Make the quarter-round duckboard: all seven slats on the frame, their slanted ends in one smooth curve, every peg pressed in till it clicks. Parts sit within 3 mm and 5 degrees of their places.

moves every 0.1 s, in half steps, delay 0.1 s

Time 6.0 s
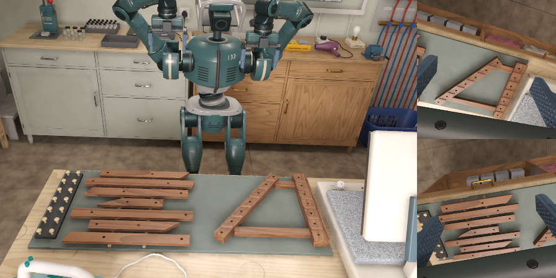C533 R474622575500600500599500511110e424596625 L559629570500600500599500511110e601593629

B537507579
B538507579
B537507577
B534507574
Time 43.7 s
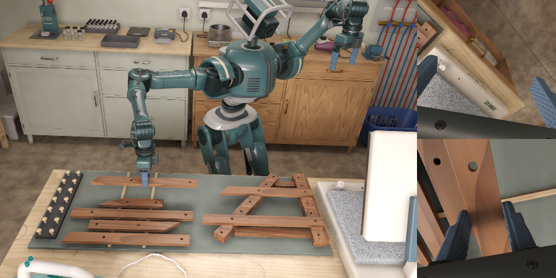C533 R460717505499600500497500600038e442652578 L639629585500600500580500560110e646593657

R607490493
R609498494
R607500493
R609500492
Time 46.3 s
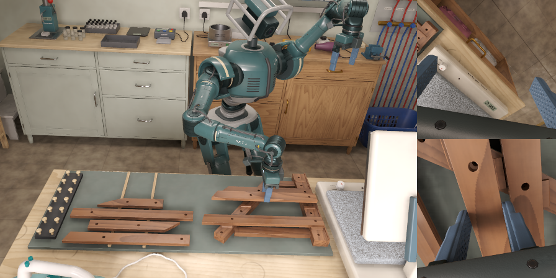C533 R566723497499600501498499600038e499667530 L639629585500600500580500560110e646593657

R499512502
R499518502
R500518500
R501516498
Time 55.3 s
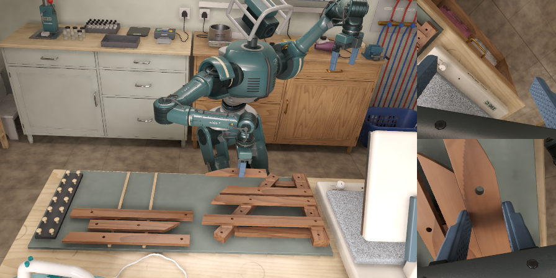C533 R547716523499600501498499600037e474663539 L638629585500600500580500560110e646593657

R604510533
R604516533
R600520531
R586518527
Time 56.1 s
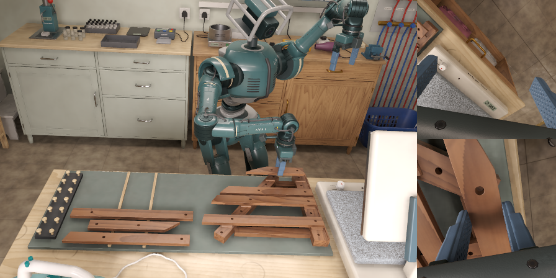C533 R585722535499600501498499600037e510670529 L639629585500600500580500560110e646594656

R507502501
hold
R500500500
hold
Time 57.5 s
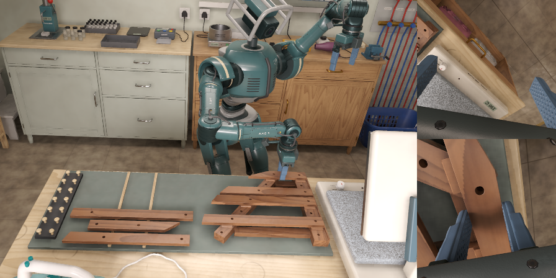C533 R587728535499600501498499600037e512672529 L639629585500600500580500560110e646593657

hold
R500504500500500500510
hold
R500502500
hold
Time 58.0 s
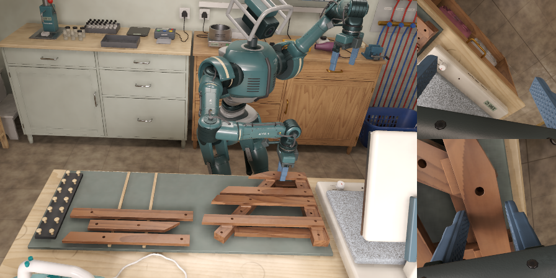C533 R587728535499600501498499600047e512672529 L639629585500600500580500560110e646593657

R500494500
R500486500
R500474500
R500466500
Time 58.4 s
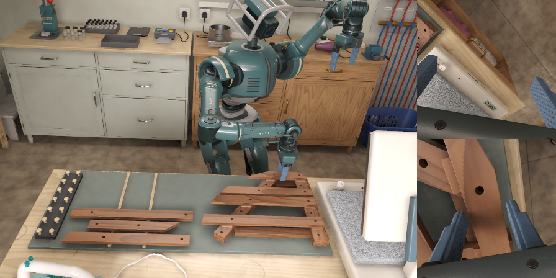C533 R587727536499600501498499600047e512672529 L639629585500600500580500560110e646593657

R500460500
R500454500
R500452500
R500460500
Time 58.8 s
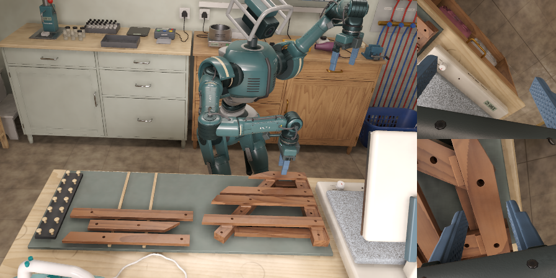C533 R587718535499600500498500600047e513668529 L639629585500600500580500560110e646593657

R500476500
R500490500
R500498500
hold
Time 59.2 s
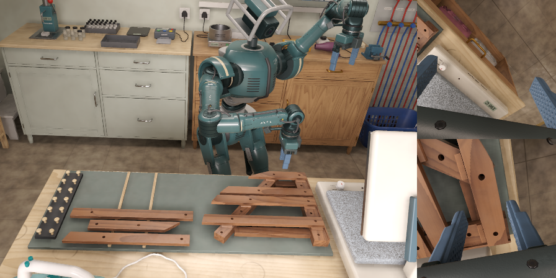C533 R587713535499600500498500600047e513666529 L639629585500600500580500560110e646593657

hold
B500499501
B498495506
B496489512
B495484518
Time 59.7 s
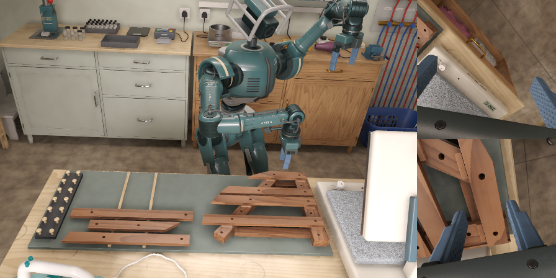C533 R587713535499600500496500600047e513666528 L638629585500600500580500561110e645593657

B494479524
B492475529
B491471534
B490467538
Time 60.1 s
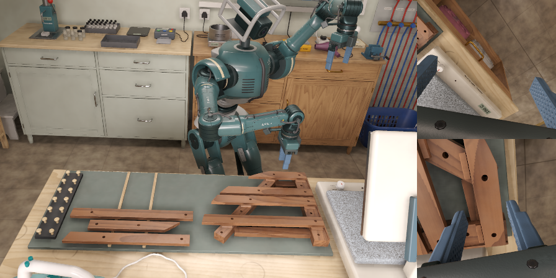C533 R586713535499600500489500599047e513666523 L634629588500600500575500566110e636593660

B489464541
B489463543
B489462544
B489462544
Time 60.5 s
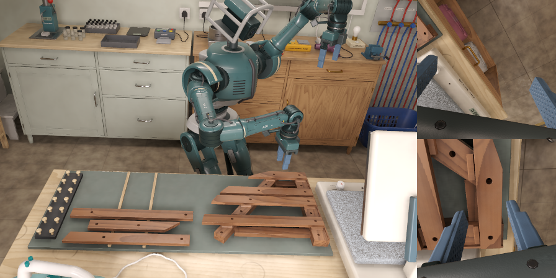C533 R585713534499600500477500597047e514666513 L625629593500600500566500575110e620593664

B489463543
B489465541
B490467538
B491470535
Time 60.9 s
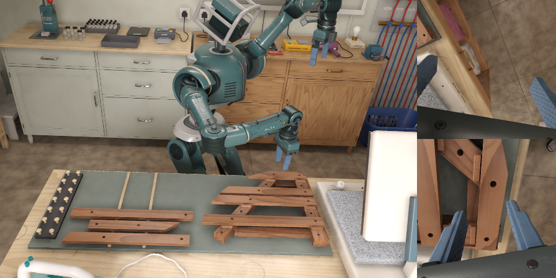C533 R584713533499600500465500594047e516666504 L617629597500600500556500583110e602593667

B492474531
B493478525
B495483520
B496488514
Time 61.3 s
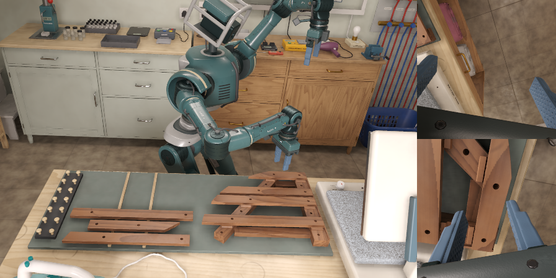C533 R584713533499600500457500590047e519666497 L611629598500600500549500587110e589593667

B498494507
hold
hold
hold
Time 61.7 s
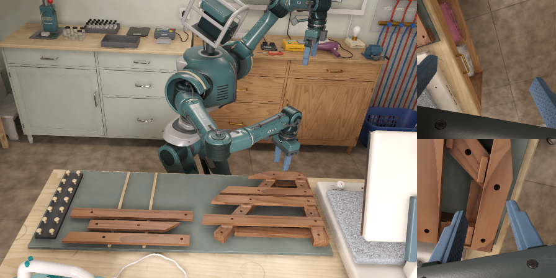C533 R584713532499600500455500589047e520666495 L609629599500600500547500588110e585593667

hold
hold
R489500494
R477500487500502500500
R455500477500504500500
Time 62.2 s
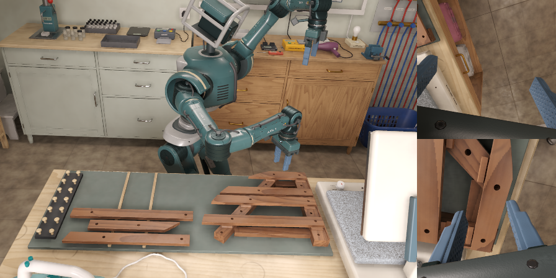C533 R583713532499600500455500590047e519666494 L610629599500600500547500588110e585593667

R434500464500506500500
R418502456500508500500
R408500452500510500500
R403500452502510501500
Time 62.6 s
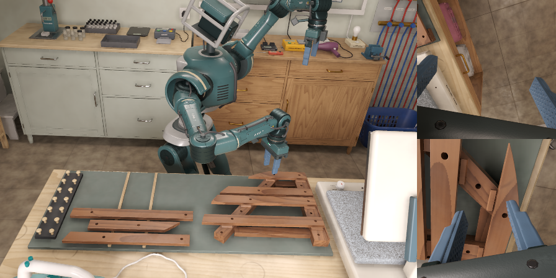C533 R570713525499600500459500591047e504666490 L609629599500600500547500588110e585593667

R402500450502508501500
R402500450500508500500
R402502453500510500500
R401502455500510500500
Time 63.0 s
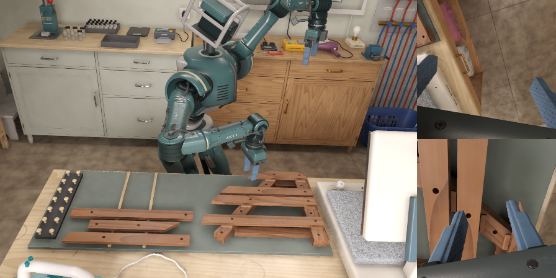C533 R549713514500600500465500594047e479663488 L609629599500600500547500588110e585593667

R401500455502510501500
R401498455500510503500
R399500456499510502500
R400502459500508500500e396472563
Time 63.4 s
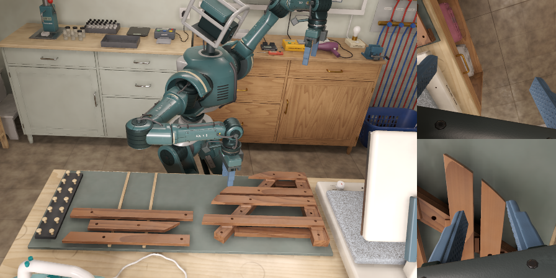C533 R528713505499600501472499596047e454657495 L609629599500600500547500588110e585593667

R398500458500508500500e402474573
R400500459500510500500
R397500459499510502500
R397500462500510500500
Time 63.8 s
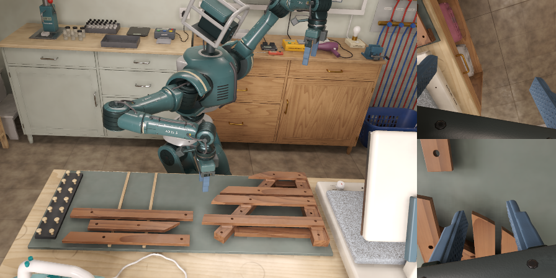C533 R507713496500600500479500598047e433651511 L609629599500600500547500588110e585593667

R397502462500510500500e444484578
R398506465500510500500e457490571
R398512465499510502500e465494564
R399522466499510502500
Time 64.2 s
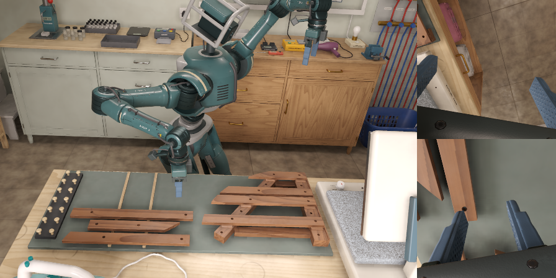C533 R485713488500600500486500599047e421647527 L609629599500600500547500588110e585593667

R401530468500510500500
R404540470500508500500
R410546472499508502500
R428544479499506502500
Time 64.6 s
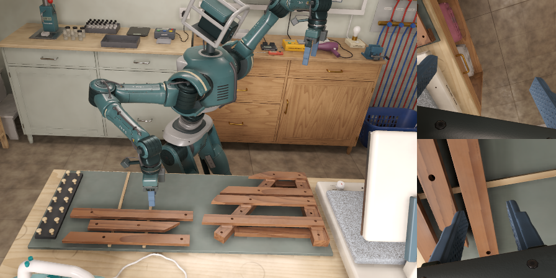C533 R463719482500600501493499600047e416646538 L609629599500600500547500588110e585593667

R444536484500506500500e494514511
R462526490
R477516494499502502500
R488508496
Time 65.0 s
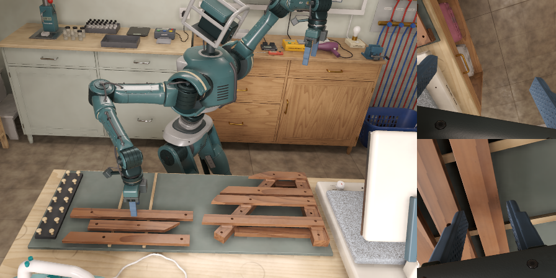C533 R451727478500600501497499600047e415649540 L609629599500600500547500588110e585593667

R494504498
hold
hold
hold
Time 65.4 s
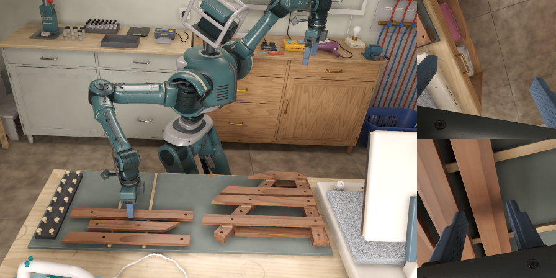C533 R449728478499600500497500600047e415649540 L609629599500600500547500588110e585593667

R502506501
R502512501
R502518501
R502520501
R500514500
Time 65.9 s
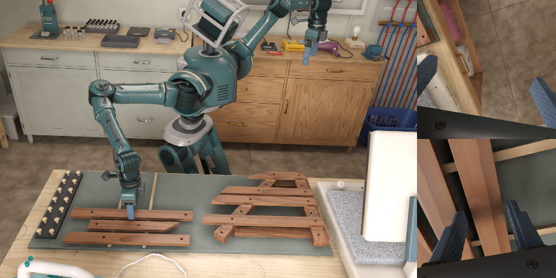C533 R449730478499600500497500600047e415649540 L609629599500600500547500588110e585593667

R500508500
hold
hold
hold
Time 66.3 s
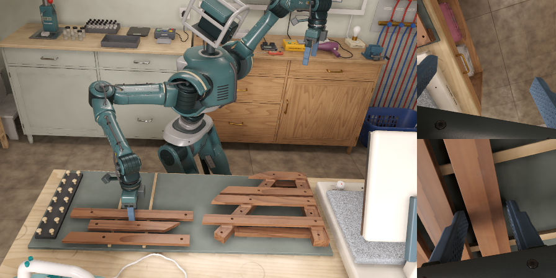C533 R449732478499600500497500600047e415650539 L609629599500600500547500588110e585593667

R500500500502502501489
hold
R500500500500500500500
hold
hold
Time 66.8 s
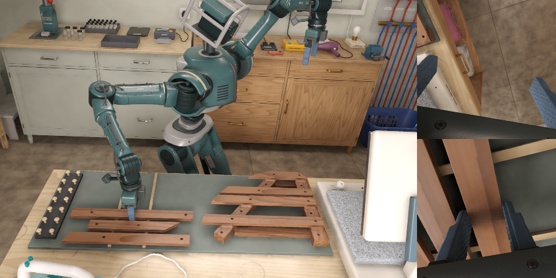C533 R449732478499600500498500600038e415650539 L609629599500600500547500588110e585593667

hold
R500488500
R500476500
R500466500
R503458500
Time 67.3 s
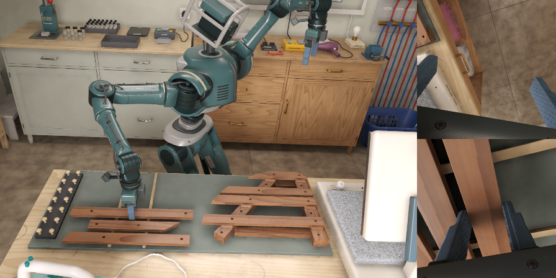C533 R449730478499600500497500600038e415649539 L609629599500600500547500588110e585593667

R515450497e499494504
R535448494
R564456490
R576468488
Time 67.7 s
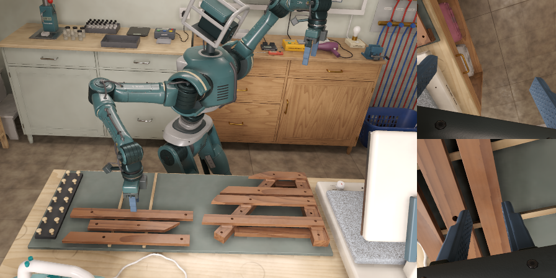C533 R453720477499600500497500600036e415647540 L609629599500600500547500588110e585593667

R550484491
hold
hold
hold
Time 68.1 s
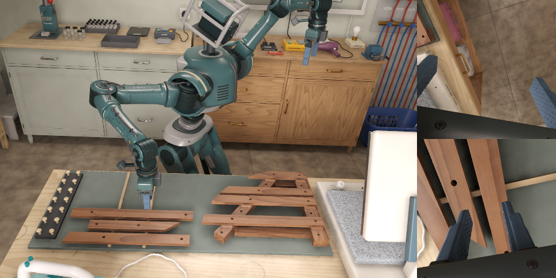C533 R463716475499600500497500600036e418646534 L610629599500600500547500588110e585593667

hold
R489500501
R473502505500500500510
R454512510
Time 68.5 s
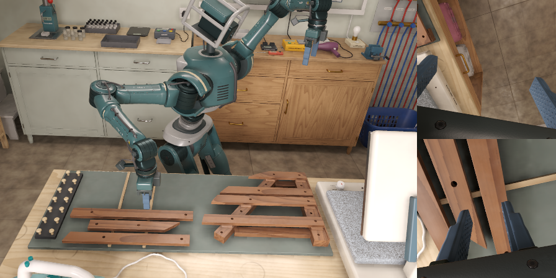C533 R462716476499600500497500600036e418646534 L610629599500600500547500588110e585593667

R443524511
R450538509
R466548504
R482542504
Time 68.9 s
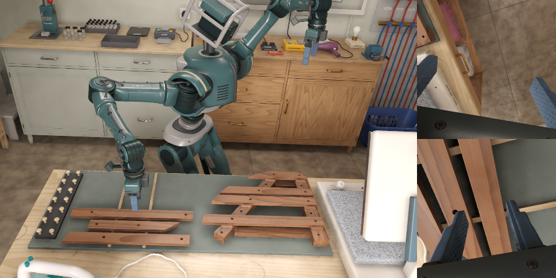C533 R452721478499600500497500600046e415646540 L609629599500600500547500588110e585593667

R490528503
R496514502
R498506499
hold
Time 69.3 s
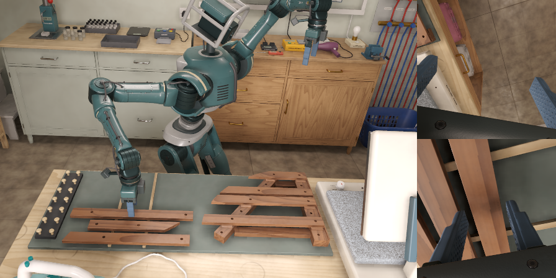C533 R449727478499600500497500600046e415647540 L609629599500600500547500588110e585593667

hold
hold
R500508500
R500516500e500512497
R500520500
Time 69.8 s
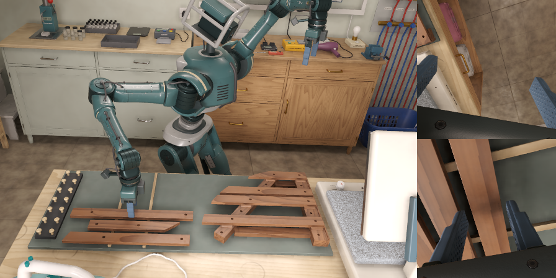C533 R449728478499600500497500600046e415647540 L609629599500600500547500588110e585593667

R500520500
R500514500
R500508500
hold
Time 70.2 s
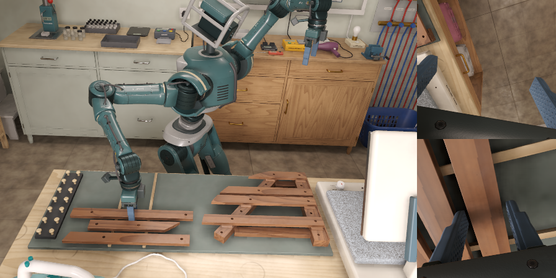C533 R449732478499600500497500600046e415649539 L609629599500600500547500588110e585594667

hold
R500500500500500500489
hold
hold
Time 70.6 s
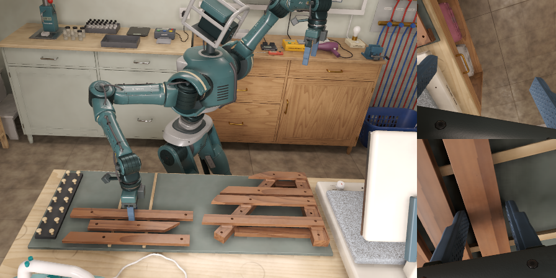C533 R449732478499600500497500600040e415649539 L609629599500600500547500588110e585593667

hold
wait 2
R500488500
R500476500
R500466500
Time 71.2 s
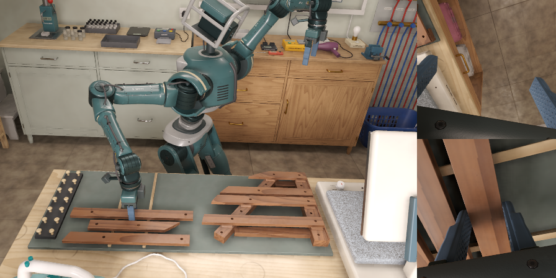C533 R449732478499600500497500600038e415649539 L609629599500600500547500588110e585594667

R500462500
R500474500
hold
hold
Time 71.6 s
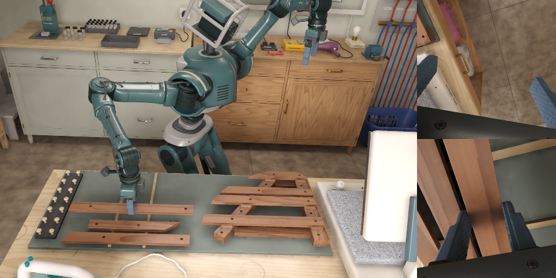C533 R449725478499600500497500600038e415647541 L609629599500600500547500588110e585593667

hold
R500490500
R503480500
R524466496
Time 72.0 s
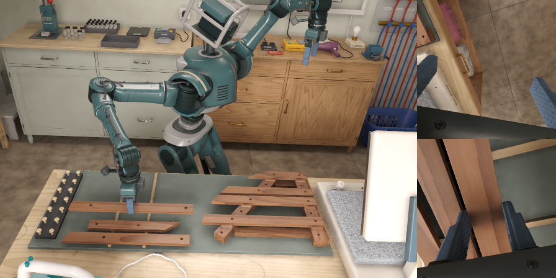C533 R449724478499600500497500600038e415647541 L609629599500600500547500588110e585594667

R550456491
R580462486e516502457
R599474484e527506437
R610486483e537508424
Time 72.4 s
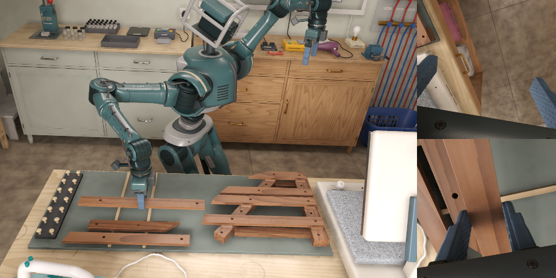C533 R461716476499600500497500600038e417645536 L609629599500600500547500588110e585593667

R612494481e542514421
R612498481
R612498481
R613500482
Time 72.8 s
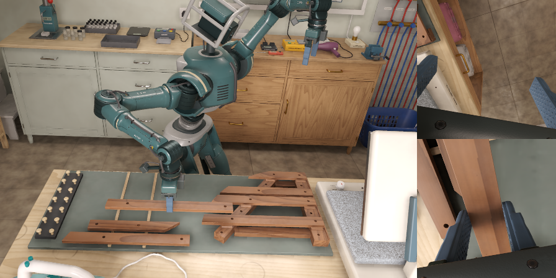C533 R485715472499600500498500600038e426648520 L609629599500600500547500588110e585593667

R613500482
R612500481
R613500480
R612500481
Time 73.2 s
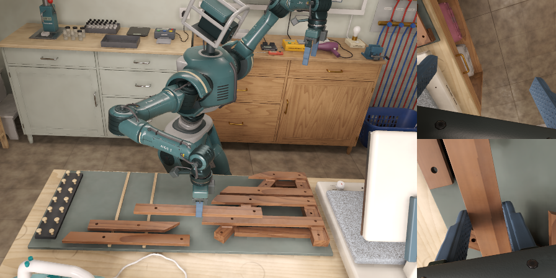C533 R509716468499600501498499600038e441653504 L609629599500600500547500588110e585593667

R613502482
R612506481
R612510481
R612514481e606522472
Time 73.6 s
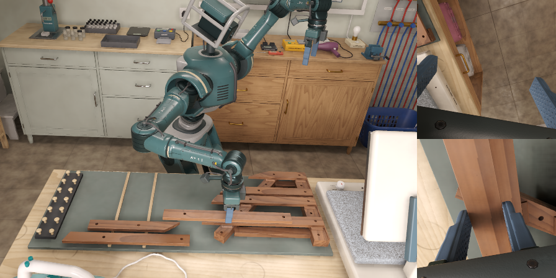C533 R533717464499600501498499600038e461660492 L609629599500600500547500588110e585593667

R608518483
R592518483
R573520489
R550514491
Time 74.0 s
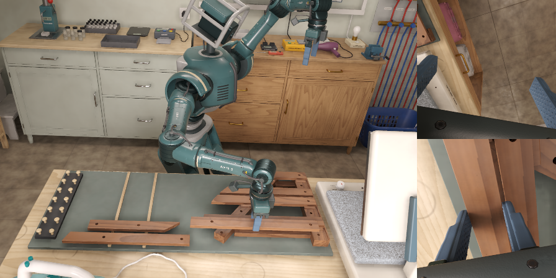C533 R554721460499600501498499600038e483665488 L610629599500600500547500588110e585593667

R532508495
R515504497
R507502498
hold
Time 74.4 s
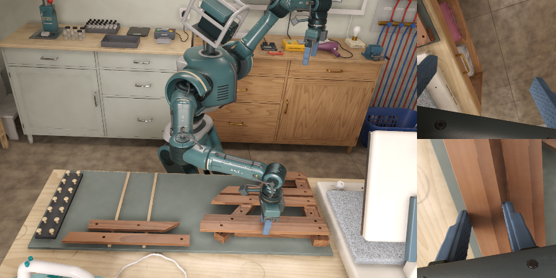C533 R560723460499600501498499600038e491666488 L609629599500600500547500588110e585593667

hold
hold
R499504502
R500510503
R499516502
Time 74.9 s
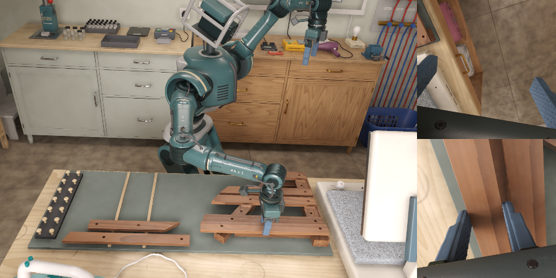C533 R561724460499600501498499600038e491666488 L609629599500600500547500588110e585593667

R499520502
R500516500
R503510500
R503506500
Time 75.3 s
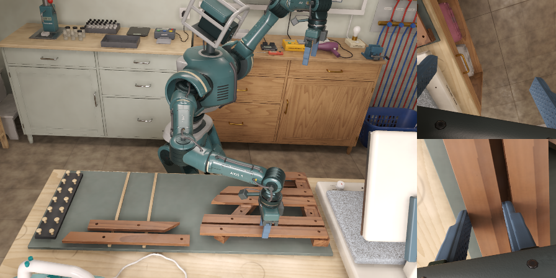C533 R561727460499600501498499600038e491668488 L609629599500600500547500588110e585593667

R502504501
hold
hold
R500502500500500500503
hold
